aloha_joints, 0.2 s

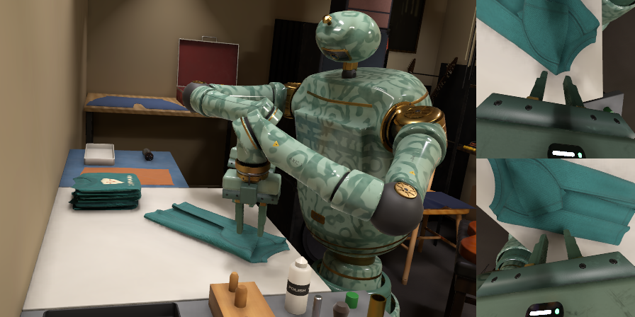R joints 103 13 -91 118 -136 109 20, 410 10 75, 17 4 -98, 76 -64 11, 32. L joints 79 38 -59 106 137 -139 -14, 486 173 74, -12 -8 -99, -76 65 4, 32. Torso joints 212. Base. Camera 975 939 443, -49 -84 -24, -87 48 9
[1.384, 0.664, -1.029, 1.855, 2.387, -2.425, -0.244, 0.29, 1.805, 0.229, -1.591, 2.055, -2.380, 1.898, 0.346, 0.29, 0.212, 0.000, 0.000, 0.000]

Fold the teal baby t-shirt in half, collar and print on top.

[1.332, 0.664, -0.978, 1.857, 2.375, -2.438, -0.371, 0.29, 1.785, 0.136, -1.596, 2.022, -2.432, 1.936, 0.498, 0.29, 0.212, 0.000, 0.000, 0.000]
